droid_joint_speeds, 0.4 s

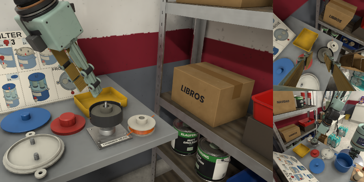R joints 30 37 122 -87 17 -58, 629 -455 162, 14 -42 -90, -93 -37 3, 56. Torso joints 147. Camera 46 -275 423, 78 -47 -42, -51 -86 1

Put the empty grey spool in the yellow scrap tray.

[0.06, 0.07, 0.20, -1.18, 0.27, 1.26, 0.68, 0.000]
